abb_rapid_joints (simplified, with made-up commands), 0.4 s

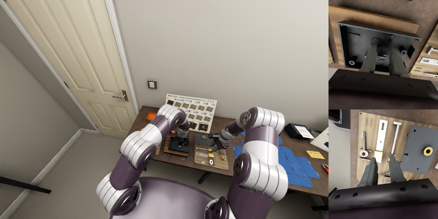R joints 13 42 17 95 18 33 40, 445 -240 1007, -7 20 -98, 93 36 1, 28. L joints -27 48 24 79 0 30 -153, 456 -14 966, -1 0 -100, 1 -100 0, 30. Torso joints 864. Base. Camera 24 16 1743, 69 16 -70, 22 -98 0
T_ROB_R: MoveAbsJ [13.2,42.1,17.1,95.2,18.5,33.3,39.6], v10, fine, tool0;
T_ROB_R: g_MoveTo 28.0;
T_ROB_L: MoveAbsJ [-27.0,48.2,23.8,78.5,0.3,29.6,-152.6], v10, fine, tool0;
T_ROB_L: g_MoveTo 30.4;
Set_torso [863.8];
Set_base [0.0,0.0,0.0];

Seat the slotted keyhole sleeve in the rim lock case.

T_ROB_R: MoveAbsJ [13.1,42.1,17.1,95.2,18.4,33.3,39.8], v10, fine, tool0;
T_ROB_L: MoveAbsJ [-20.7,38.6,24.9,86.3,0.3,30.4,-143.1], v200, fine, tool0;
